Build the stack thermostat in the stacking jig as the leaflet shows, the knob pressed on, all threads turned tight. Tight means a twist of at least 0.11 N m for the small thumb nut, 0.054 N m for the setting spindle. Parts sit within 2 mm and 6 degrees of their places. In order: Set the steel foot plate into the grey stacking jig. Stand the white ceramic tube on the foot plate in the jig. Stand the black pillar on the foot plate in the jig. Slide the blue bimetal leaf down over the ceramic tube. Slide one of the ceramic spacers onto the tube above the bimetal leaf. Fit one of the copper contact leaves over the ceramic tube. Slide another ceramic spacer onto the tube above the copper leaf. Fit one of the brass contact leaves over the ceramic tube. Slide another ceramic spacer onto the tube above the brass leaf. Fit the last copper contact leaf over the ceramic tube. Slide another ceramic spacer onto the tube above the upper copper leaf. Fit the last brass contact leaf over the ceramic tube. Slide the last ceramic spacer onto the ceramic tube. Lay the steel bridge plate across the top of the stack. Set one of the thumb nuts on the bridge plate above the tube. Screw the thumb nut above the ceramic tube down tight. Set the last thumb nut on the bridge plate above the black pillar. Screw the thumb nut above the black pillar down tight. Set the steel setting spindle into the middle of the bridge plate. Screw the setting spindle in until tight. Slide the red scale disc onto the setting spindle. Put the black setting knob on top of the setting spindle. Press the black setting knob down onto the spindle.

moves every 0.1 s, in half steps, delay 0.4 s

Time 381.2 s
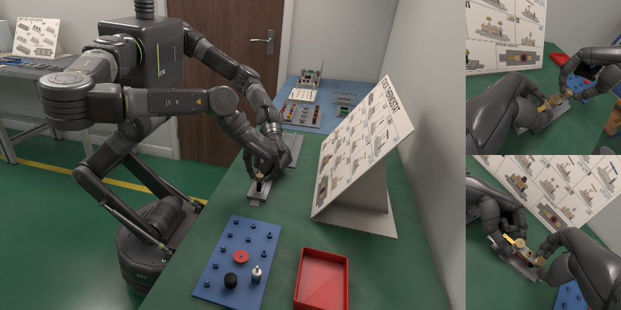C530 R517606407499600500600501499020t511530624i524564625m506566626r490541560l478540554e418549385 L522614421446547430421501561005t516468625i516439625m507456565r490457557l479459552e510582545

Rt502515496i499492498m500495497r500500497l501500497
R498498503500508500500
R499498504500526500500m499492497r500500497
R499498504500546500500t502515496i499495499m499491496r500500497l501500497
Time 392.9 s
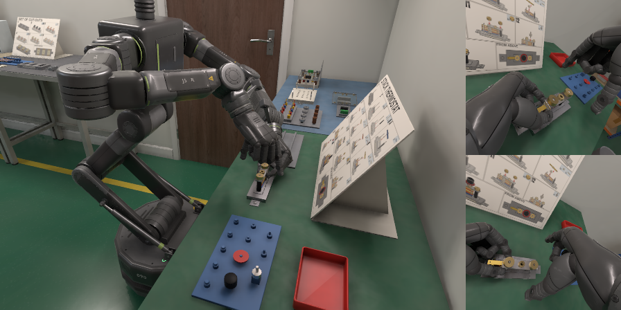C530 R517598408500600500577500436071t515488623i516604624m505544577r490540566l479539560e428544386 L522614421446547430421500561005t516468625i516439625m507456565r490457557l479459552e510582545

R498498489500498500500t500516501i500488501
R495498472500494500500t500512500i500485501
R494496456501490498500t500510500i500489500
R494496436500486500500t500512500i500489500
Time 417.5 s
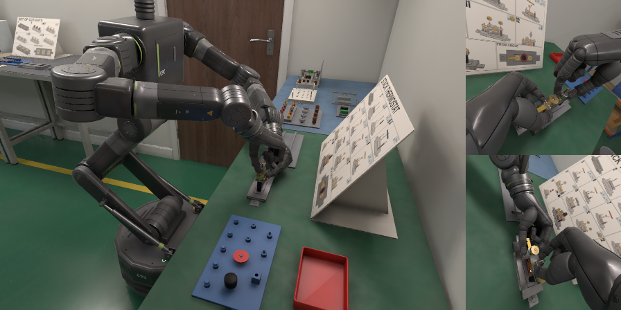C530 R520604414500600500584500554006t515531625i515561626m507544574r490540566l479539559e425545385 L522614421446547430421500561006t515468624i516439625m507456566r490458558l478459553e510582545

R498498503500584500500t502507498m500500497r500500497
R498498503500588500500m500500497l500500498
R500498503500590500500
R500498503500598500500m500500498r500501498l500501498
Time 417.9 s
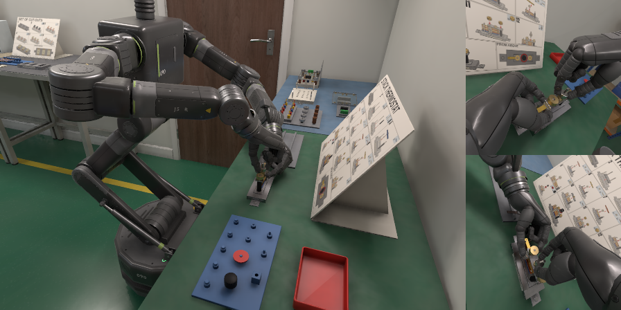C530 R519604414500600500594500534005t514532625i515560626m507544571r490540563l479539558e423544385 L522614421446547430421500561006t515468624i516439625m507456566r490458558l478459553e510582545

R500498503500610500500
R500498503500622500500e590502526
R500498503500630500500
R499496504499614502500t501503499i500496499
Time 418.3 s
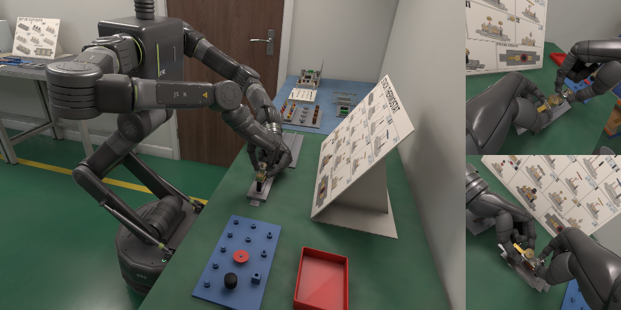C530 R519604414500600500598500478005t514532624i515560626m507544568r490540561l479539555e426544386 L522614421446547430421500561006t515468624i516439625m507456566r490458558l478459553e510582545

R498496506499568502500t500501500i500499500
R498494503499504502500t500499500i500501500
R496496502499436502500t500499500i500501500e448490477
R496496502499390502500t501498500i500502500
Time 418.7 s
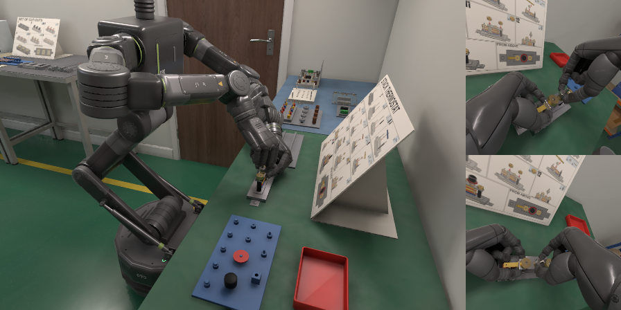C530 R520604413501600501553500415005t514532624i515560626m507544567r490541559l479540554e443545391 L522614421446547430421500561006t515468624i516439625m507456566r490458558l478459553e510582545

R498496503499370502500t501497500i500502500
R499496502500374500500t500496500i499505499m500500502r500500502l500500502e407492475
R500496503501390498500t500499500i499503499m500500505r500500504l500499503
R500496503501404498500i500502499m500500505r500500504
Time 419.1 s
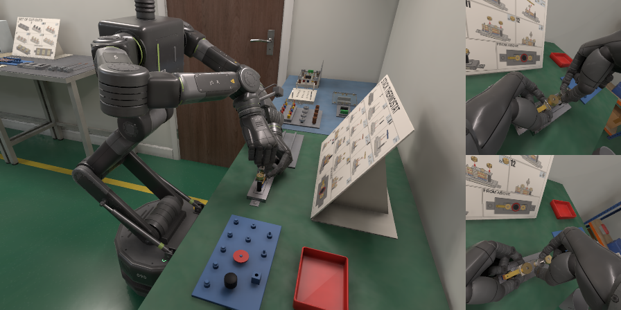C530 R520604414500600500550500413007t514531625i515562626m507544567r490541559l479540554e442545390 L522614421446547430421500561006t515468624i516439625m507456566r490458558l478459553e510582545

R500498503501412498500m499499503r500500504l501499503
R502496501501416498500i500499500m499500502l500500502
R500496500501418498500m500500502l500500502
R499496502501420498500t501502500
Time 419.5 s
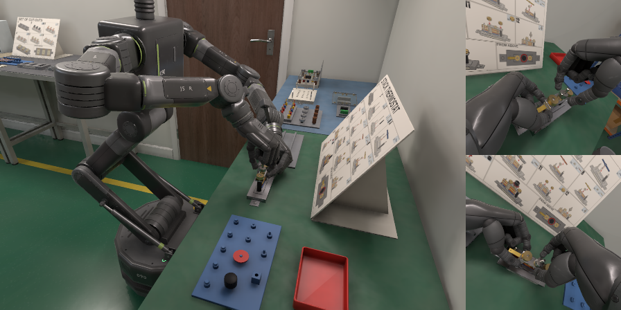C530 R519604414499600500599501483013t514527625i515566626m507544571r490540562l479539556e424543385 L522614421446547430421501561006t515468624i516439625m507456566r490458558l478459553e510582545

R499498504500442497500t500506500i500495500m500500501
R499500504498470499500t500505500i500495500
Rt500505500i501494500
R499498502500500500500t500500499i501494500
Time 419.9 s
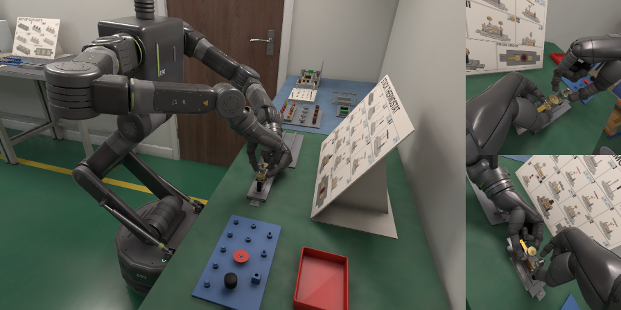C530 R519604414499600500593501537012t515528625i515566626m506543573r491540565l479539559e424544385 L522614421446547430421500561006t515468624i516439625m507456566r490458558l478459553e510582545

R499498502500524500500t500503499i500497499 Lt501493499
R499500502500554500500t501508498i501494498m500500498r500500498l500501498
R498500503500574500500m500500497r500500497l501500497
R498498503500582500500m500500497l501500497
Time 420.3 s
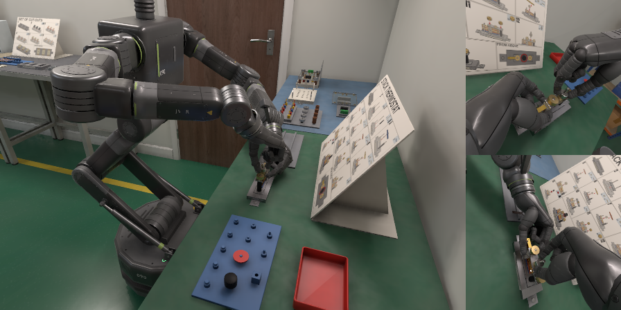C530 R519604414500600500584500554006t515531625i515561626m506543574r491540565l479539559e425545385 L522614421446547430421500561006t515468624i516439625m507456566r490458558l478459553e510582545

R499498502500586500500m500500497r499500497l501500498
R500498503500590500500m500500497r499500497l500501498
R500498503500598500500m500500497
R500498503500610500500
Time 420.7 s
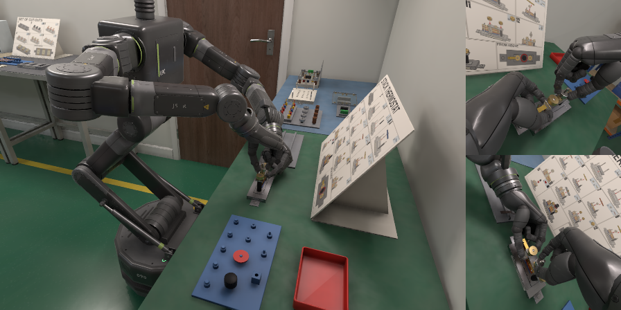C530 R519604414500600500597500523005t514532624i516560626m506544572r491540563l479539557e422544385 L522614421446547430421501561006t516468625i516439625m507456566r490458558l478459553e510582545

R500498503500620500500m500500498r500501499l500501499e587502523
R500498503500630500500
R500498503498616499500t501504499i500496499
R499498504497574500500t500501500i500499500m500500501r500499500l500499501
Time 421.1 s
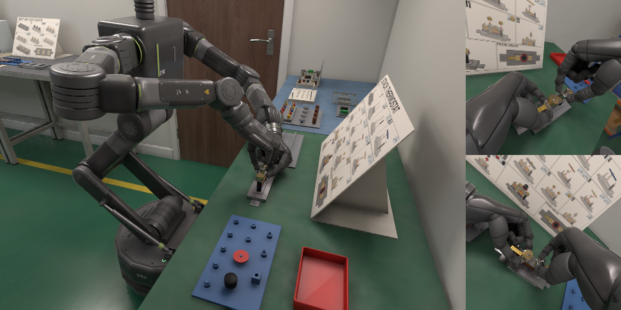C530 R519604414500600500593501463005t514532624i516561626m506544568r490540560l479540555e429545386 L522614421446547430421500561006t516468625i516439625m507456566r490458558l478459553e510582545

Rt500499500i500501500
Rt501498500i500501500
Rt501498500i500502500
R499498502t501497500i500503500
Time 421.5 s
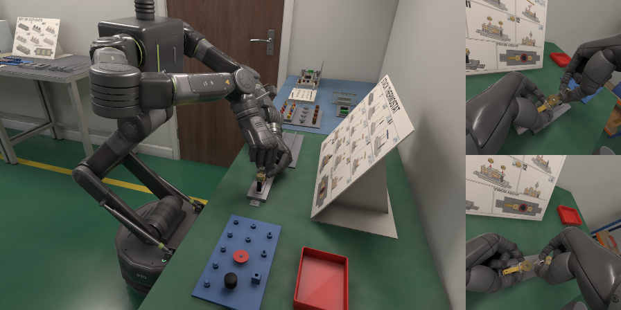C530 R520604414501600500541500409005t513532624i516561626m506544567r490541560l478541554e445546392 L522614421446547430421500561006t516468625i516439625m507456566r490458558l478459553e510582545

R499498502i500504500
Rm500500502r500500502l501500501
Ri499501500m500499503l501499502
Rm500499504r500500502l501499504
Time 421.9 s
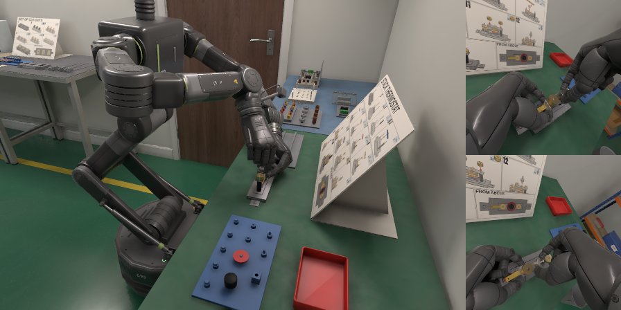C530 R519604414500600500536500407009t514530625i516563626m506544568r490540560l478540555e446546392 L522614421446547430421501561006t516468625i516439625m507456566r490458558l478459553e510582546

Rr500500502
Rt501500500i500499499m500500502r500500502
Rm500501502r500500502l500500501
Rr500500502
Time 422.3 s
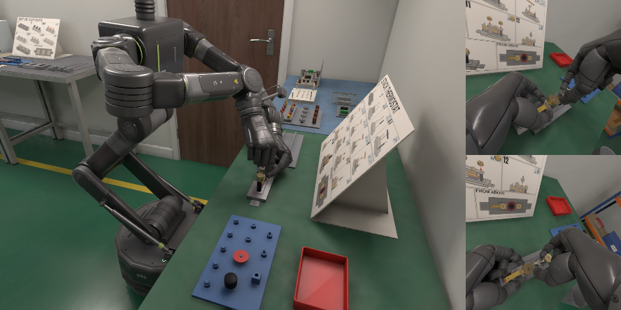C530 R519604414500600500536500407012t514528625i515566626m506543570r490540562l479539556e446546392 L522614421446547430421500561006t516468625i516439625m507456566r490458558l478459553e510582546

Rr500500502
hold
R499498502500498500500
R499498502500462500500e465490484
R499496502502414501500
R499494502500378500500
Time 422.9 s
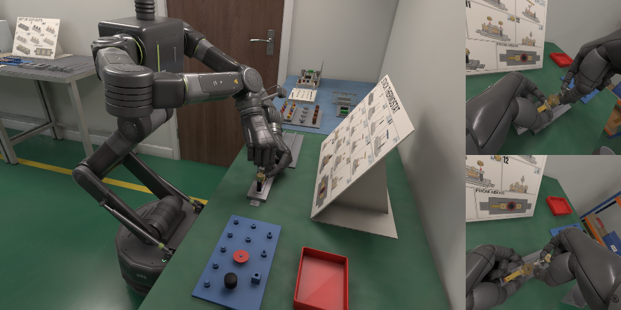C530 R519604414500600500536500407011t515528625i515565625m507544574r490540566l478539559e446546392 L522614421446547430421500561006t516468625i516439625m507456566r490458558l478459553e510582546

R498496503501370498500e397494468
R499496502501380498500
R502494501501398498500
R502496501500408497500e463494493
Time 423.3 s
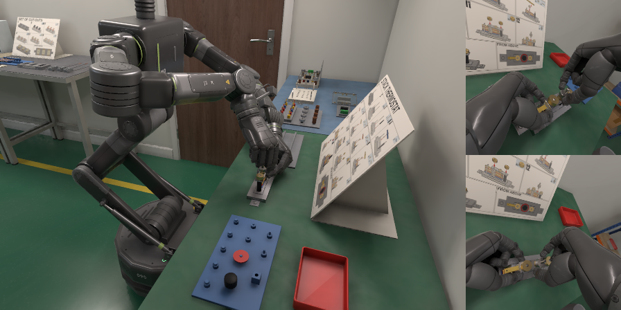C530 R519604414499600500565501424011t515528625i515565625m507544574r490540566l479539559e440544390 L522614421446547430421501561006t516468625i516439625m507456566r490458558l478459553e510582545

R500496503500414497500
R499496502501416498500
R499496502501418498500
R500496503501426498500t500504500i500497500
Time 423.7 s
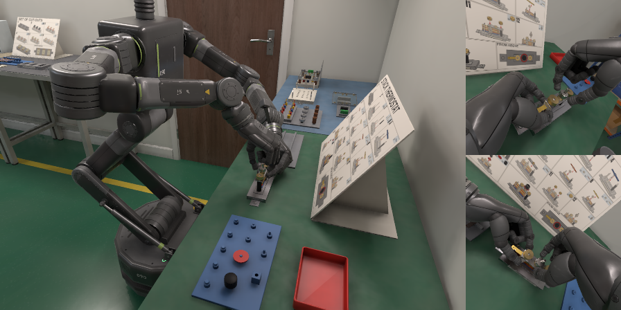C530 R519604414499600500600501496011t515528625i515565625m507544574r490540566l479539559e424543385 L522614421446547430421500561006t516468625i516439625m507456566r490458558l478459553e510582545

R500500503501452498500t500506500i500496500
R499500502500480500500i500496500
R498500503t500500499i501496500
R498498503498510499500i501496500
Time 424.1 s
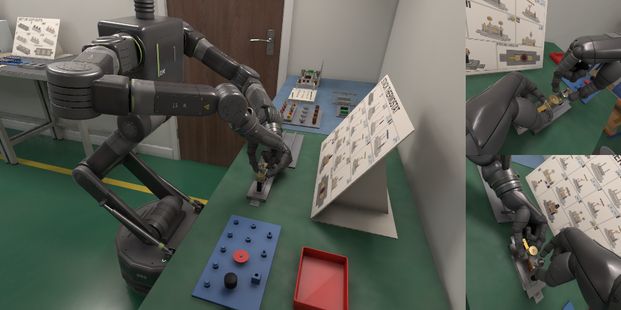C530 R519604414500600500589500547010t515529625i515565625m507544574r490540566l479539559e424544385 L522614421446547430421500561006t516468625i516439625m507456566r490458558l478459553e510582545

R499498504500536500500t500505499i500498499
R499498502500562500500t500509498i500496498m500500498r500501498l500501498 Lt499493498
R498498503500578500500m500500497r500500497l501500497
R498498503500584500500t502507499m500500497r500500497l501501497
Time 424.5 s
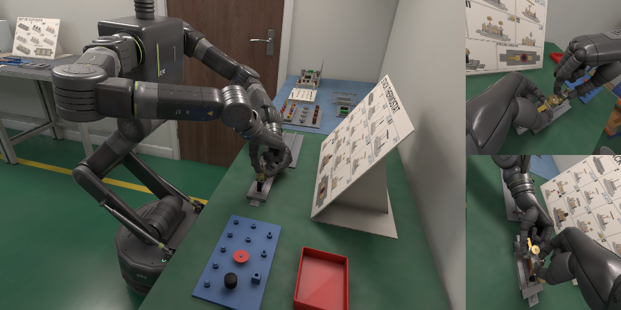C530 R519604414500600500585500553007t515530624i516561626m507544574r490540566l479539559e425545385 L522614421446547430421500561006t516468625i516439625m507456566r490458558l478459553e510582545

R500498503500588500500m500500497r500500497l501501498
R502498501500592500500i501495499m500500497r500500497l500501498
R500498503498602499500m500500497r500501497
R500498503500614500500
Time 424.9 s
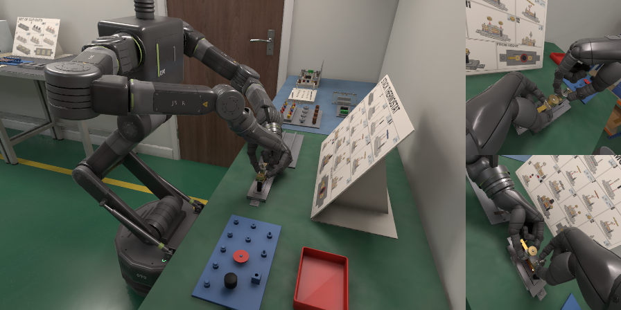C530 R519604414499600500599501510005t514533624i515562625m507544571r490540563l479539556e422543385 L522614421446547430421501561006t515468624i516439625m507456566r490458558l478459553e510582545

R500498503500626500500
R500498503500632500500t501505499m500500499l500500499e608506538
R500496503497602500500t501502499i500498499
Rt501500500i500501500m500500501l500500501
